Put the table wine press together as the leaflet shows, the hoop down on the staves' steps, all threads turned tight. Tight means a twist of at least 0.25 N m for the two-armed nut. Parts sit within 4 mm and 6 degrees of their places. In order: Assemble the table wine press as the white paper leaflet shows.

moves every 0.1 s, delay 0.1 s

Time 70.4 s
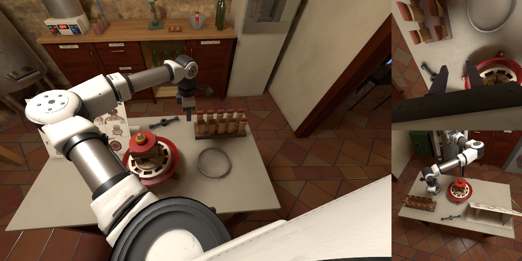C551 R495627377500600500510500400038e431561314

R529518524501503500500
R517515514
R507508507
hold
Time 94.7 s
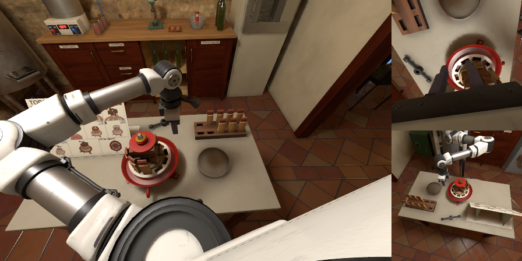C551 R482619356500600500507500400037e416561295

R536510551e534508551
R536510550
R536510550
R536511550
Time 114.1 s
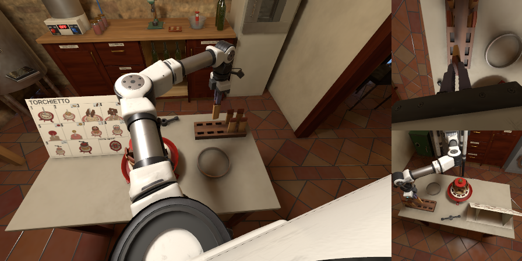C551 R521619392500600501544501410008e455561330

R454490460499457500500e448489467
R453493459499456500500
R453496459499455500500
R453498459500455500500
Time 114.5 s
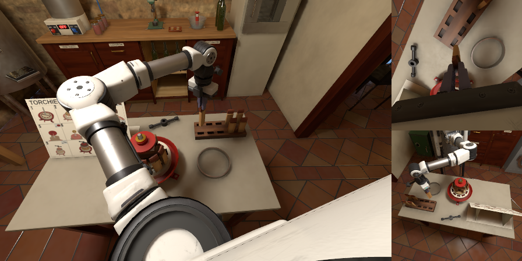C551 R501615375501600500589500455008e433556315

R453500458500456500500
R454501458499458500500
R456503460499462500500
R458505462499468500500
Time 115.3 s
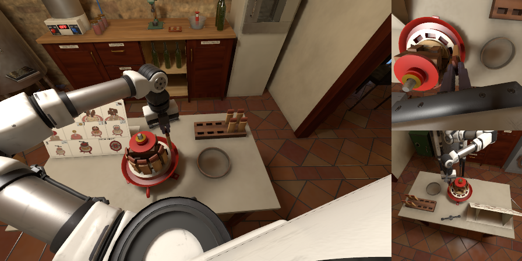C551 R468619346501600501593499537008e411550278

R492507494
hold
hold
R500500500
R500501500
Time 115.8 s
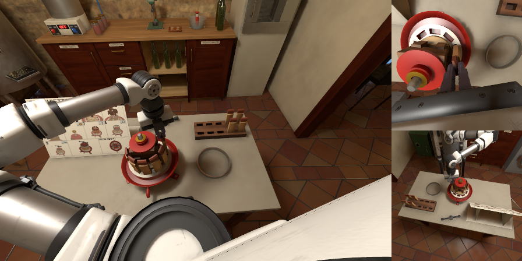C551 R465621343501600501593499537008e409551273

R499504500500499500500
R498506499499499501500
R498508499
R499509500
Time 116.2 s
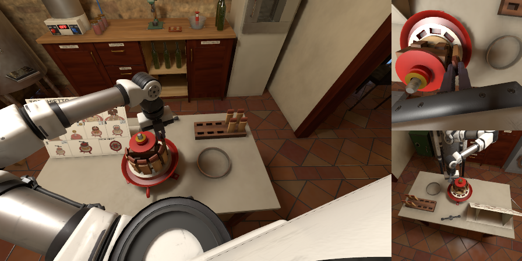C551 R464623343500600500593500538008e409552273

R500512500e498511503
R500515500e497511502
R500513500
R500508500
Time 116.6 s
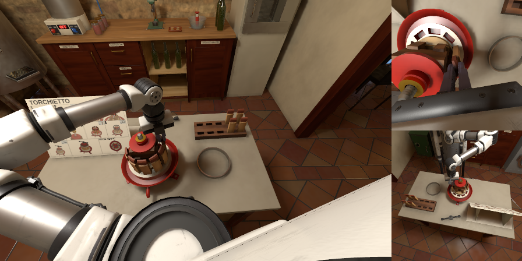C551 R464628343500600500593500538008e408555274

hold
hold
R499503500500500500510
R499503500500500500504
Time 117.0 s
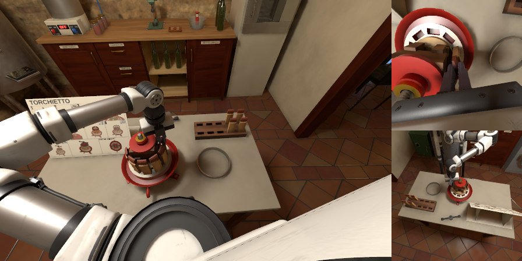C550 R464629343500600500593500538008e408555274

hold
hold
hold
hold
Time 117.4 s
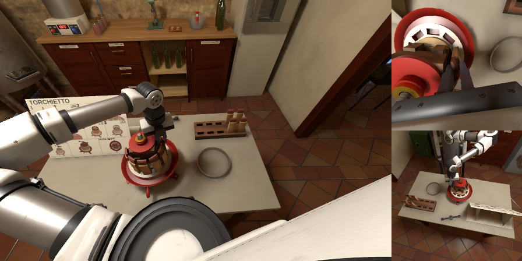C551 R464630343500600500593500538012e408556274

hold
hold
R501488500
R502477501
R506468503500503500500
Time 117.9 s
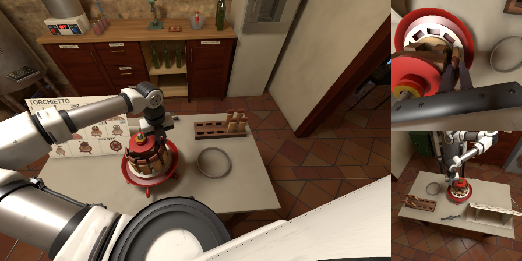C551 R464627343500600500593500538012e409553274

R513466507500508500500
R526474514500516499500
R538486521500525500525
R548498528500533500500
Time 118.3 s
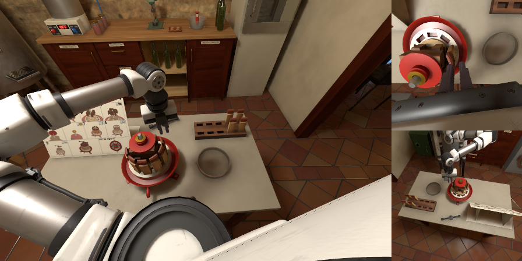C550 R470615346500600500597500526012e411549278

R554504531500539500500
R556508532500543499500
R556510532500545499500
R556511532500546500500
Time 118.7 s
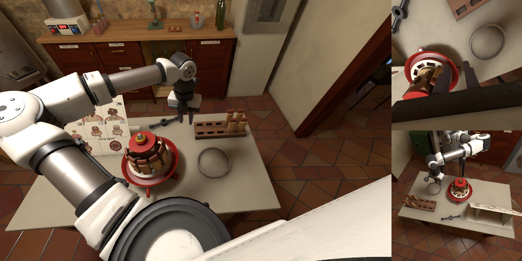C551 R495616360500600500593500463037e426555307

R557512531500546500500
R557513530500545499500
R557513530501543499500
R555513529501539499500
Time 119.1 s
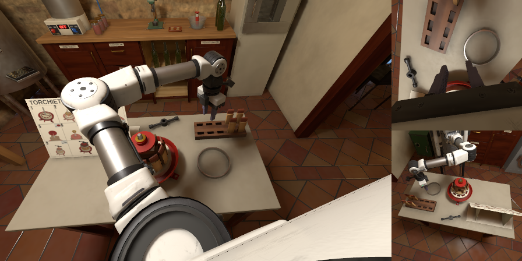C551 R520621373500600499550499413037e447561326

R553514526501534500500
R551515524501523500500
R547516521501513500500
R534516515
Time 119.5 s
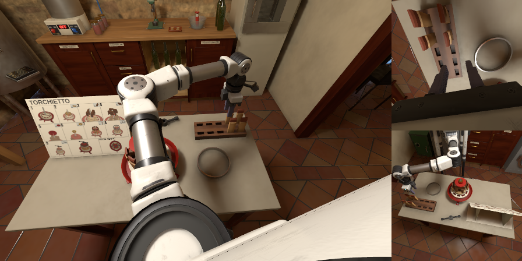C551 R540626382500600499512499401037e464566335

R521514509501501499500
R509508504
hold
R500500501500500500500
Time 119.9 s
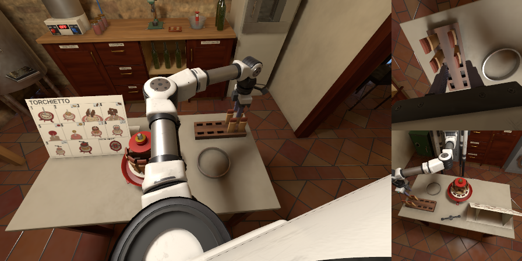C551 R551632386500600500507500400037e474569338

hold
hold
R499507500
R499514500
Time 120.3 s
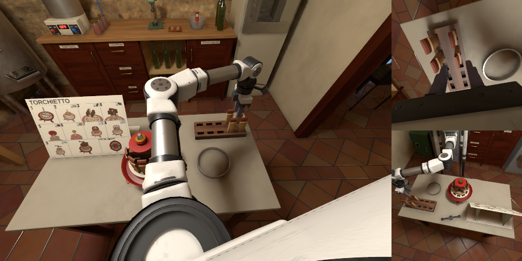C551 R551632387500600500507500400037e475569338

R500521500
R500524500501500500462
R500521500
R500515500
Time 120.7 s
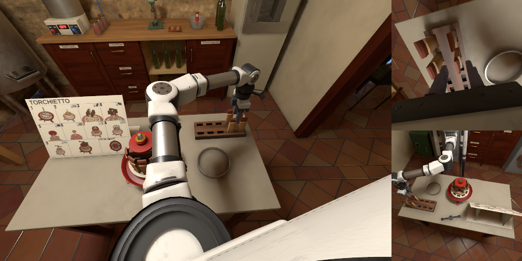C551 R550641387500600501507501400037e475574338

R500508500
hold
hold
hold
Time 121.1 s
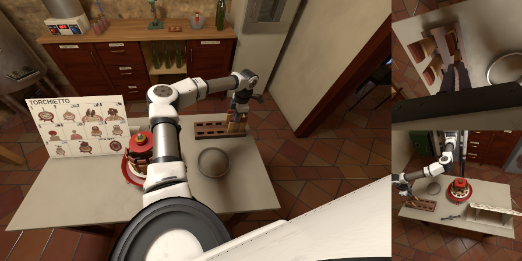C551 R551644387500600501507501400009e475575338

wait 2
R500489500
R499477500500499500500
R496463500500495500500
R491455499500489500500
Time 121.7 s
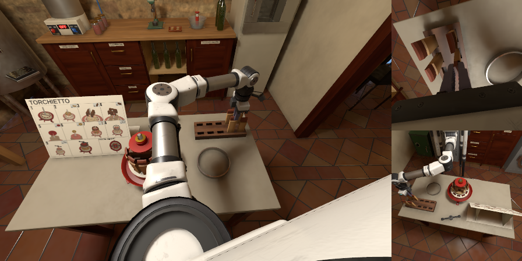C551 R550638387500600500508500400008e474571338

R478454497500479500500
R464460494500469500500
R451473489499462500500
R443486485499458500500e451488478
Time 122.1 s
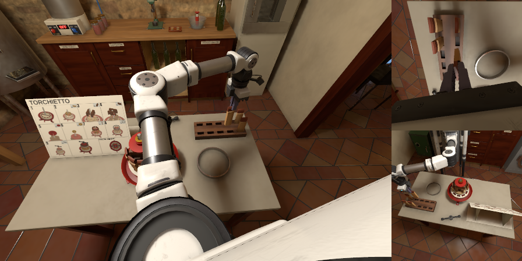C551 R539619385500600501543501410008e461560333

R440496481500456500500e447494473
R441501479500454500500e449494469
R443505477499454500500e454493467
R445506475499454501500
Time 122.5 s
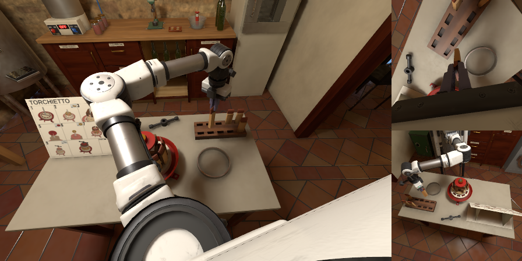C551 R514618377501600501589500455008e439557320

R445504475499454501500
R444502475500454500500
R443502475500454500500
R442501475499455500500
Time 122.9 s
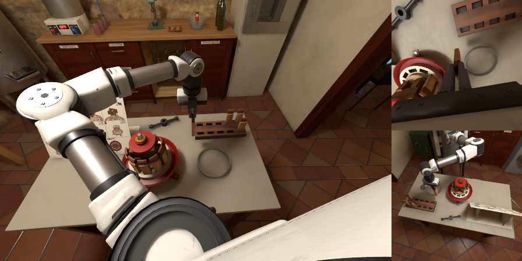C551 R490620366500600501598499521008e422553301

R444500478499459500500
R448500480500463501500
R455500483500470501500
R462501487500477500500
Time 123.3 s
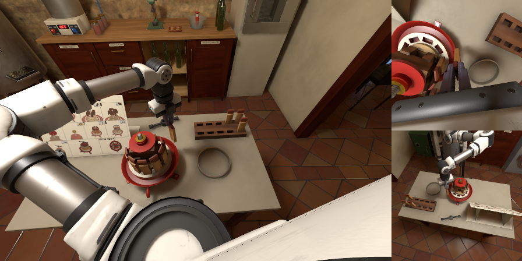C551 R469620358500600501573499568008e415550287

R472503491499485500500
R483505495499491500500
R492504498500496500500
hold
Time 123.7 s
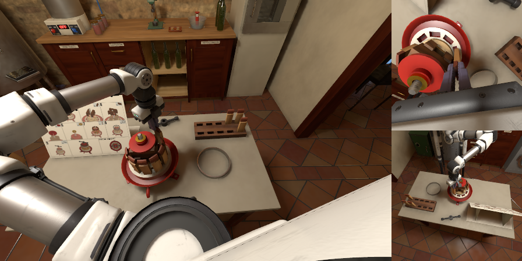C551 R456621354501600500554500584008e411549277

R500500500500500501500
hold
R500500500500500500500
hold
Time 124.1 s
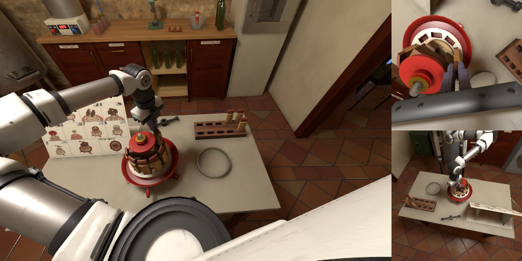C551 R456622354500600500553500585008e411549277

R499503499500499499500
R498506498
R498508498500499500500
R499509499
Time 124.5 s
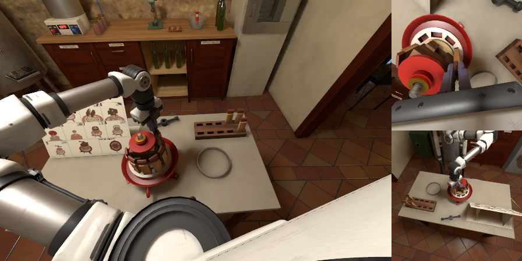C551 R455623354501600500552500585008e410550276

R500512500
R500515500e497511502
R500513500
R500509500
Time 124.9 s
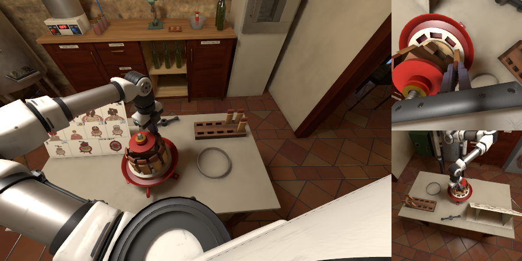C551 R455629353501600500552500585008e409554277

R500504500
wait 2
R500502500500500500510
R500502500500500500505
hold
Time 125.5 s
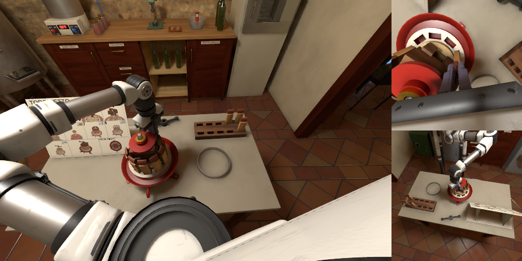C550 R455630354501600500552500585008e409554277

hold
hold
hold
hold
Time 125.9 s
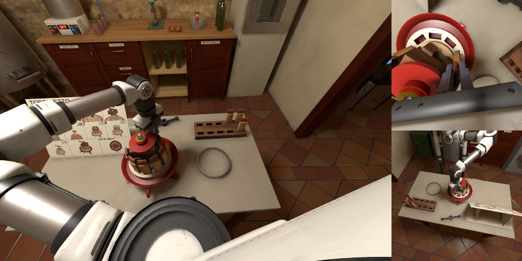C550 R455630354501600500552500585013e409554277

hold
hold
R501490500
R502477501500501500500
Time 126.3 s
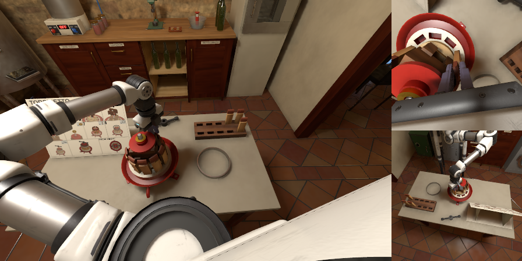C551 R455629353501600500552500585013e410553277

R506464503500505500500
R513459507500511500500
R527467515500520499500
R540480522500528500524
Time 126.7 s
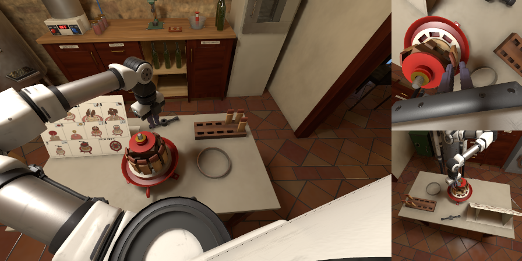C550 R461614357501600500565499576013e413547281

R550494527500536500500
R555503530500541500500
R556509531500545500500
R555512531500546500500
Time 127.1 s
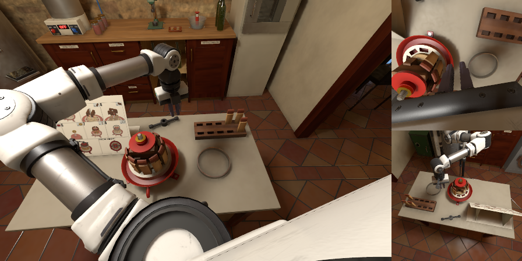C551 R484613369500600499596500526025e423551302

R554515530500547499500
R553516530501547499500
R553516530501547499500
R553516530501547499500
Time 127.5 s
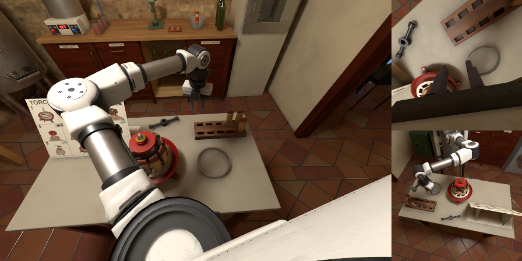C551 R507620381500600499591499458037e440559321

R554517530501546500500
R554517530501545500500
R553516529501542499500
R550514527500538499500
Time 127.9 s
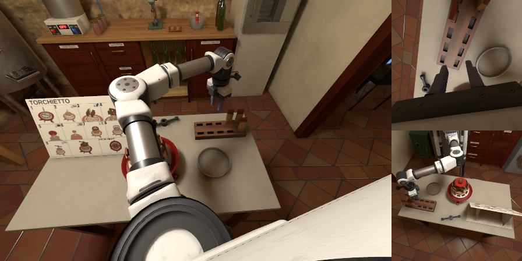C551 R530627393500600499546499411037e462566334

R543512523501531500500
R536511519501523500500
R525509514501515499500
R515508508501510499500
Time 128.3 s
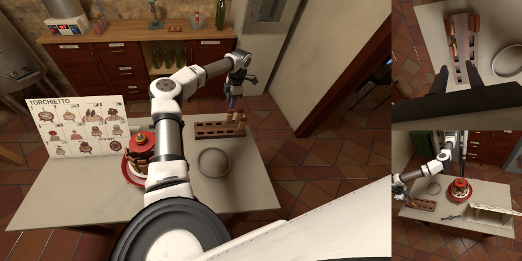C551 R546631401500600499511499401037e481571339

R506505504
hold
R500500501500500500500
hold
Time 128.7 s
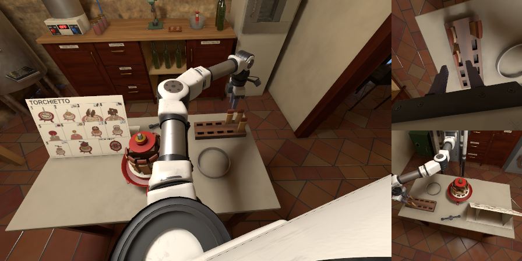C551 R548633402500600500507500400037e483572340

hold
R499511500
R499523501501500500463
R500527501
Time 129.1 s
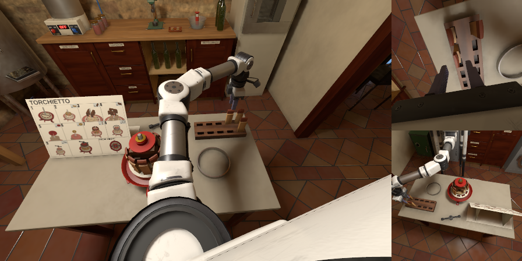C550 R547636402500600500507500400037e483573340

R500523500
R500514499
hold
hold
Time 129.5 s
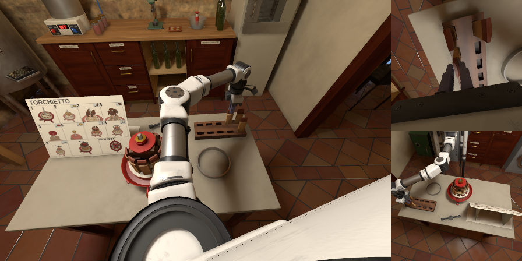C551 R548644402500600500507500400009e483577340

hold
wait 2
R500488501
R500475500500499500500
R497461498500493500500
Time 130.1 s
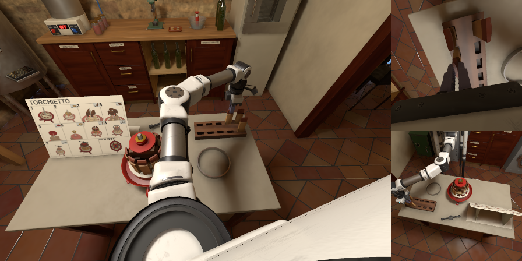C551 R547642402500600500507500400008e483576340

R490455495500485501500
R475456489500474500500
R461464483500464500500
R448476481499457500500
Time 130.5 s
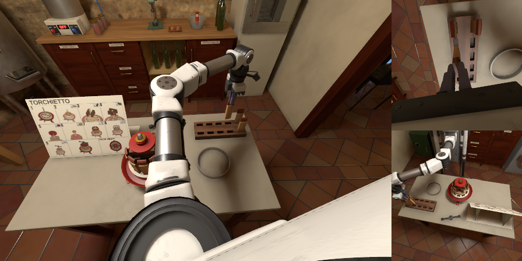C551 R542625400500600501528501404008e476567338

R441486481499453500500
R439494482499451500500
R441498483499451500500
R443500484499451500500e456495473
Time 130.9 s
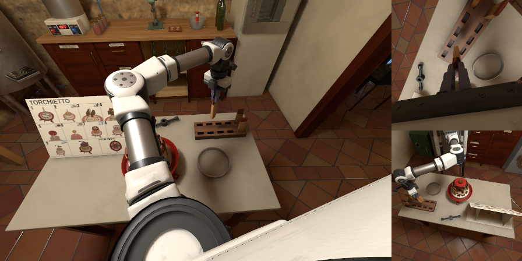C551 R516617392500600500587500450008e449559327

R444501484500451500500
R444502483500451500500
R445502482499451500500
R445501481499451500500
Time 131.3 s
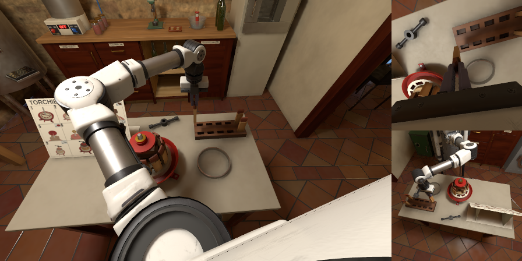C551 R495617386501600501599499511008e435557317

R445501479500451501500
R445501475500451501500
R446501471500452500500
R448501468500455500500
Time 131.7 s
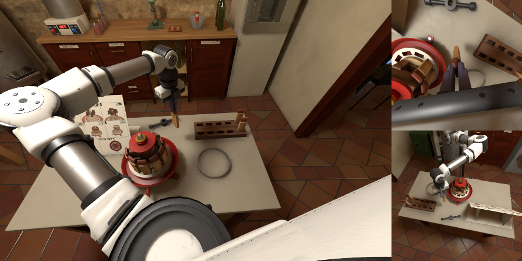C551 R471618377501600501567499574008e422552301

R453502466499459500500
R463502467499466500500e484494459
R472503470500474500500e485504464
R483505477500482500500e487513475
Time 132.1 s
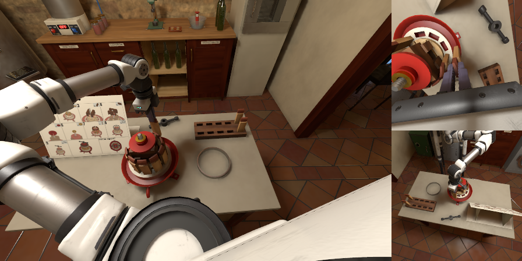C551 R451619363501600501512499599008e413548281

R490507485499489500500e491512485
R496505493499495500500
hold
hold
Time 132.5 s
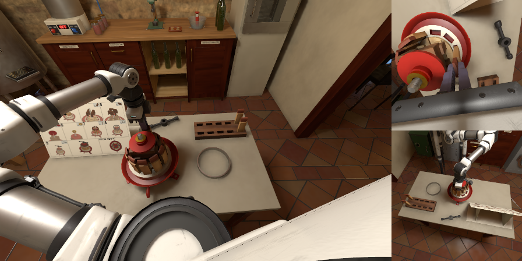C551 R446621356501600501493499600008e409552273

hold
R500503499
R499507498500499500500
R499508498
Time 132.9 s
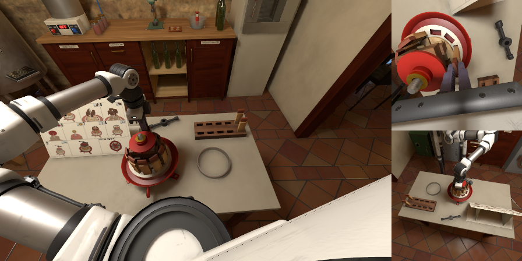C551 R446622355501600501493499600008e409552273

R500509499
R500512499
R500515500
R500513500
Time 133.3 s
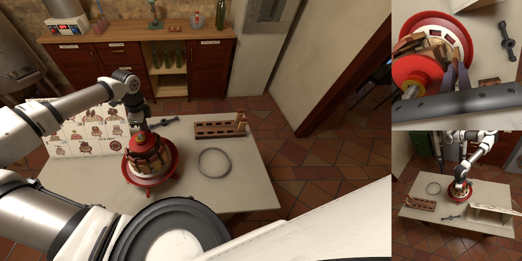C551 R446627355501600501493499600008e408554273

R500509500
R500504500501500501500
hold
R500501500500500500500
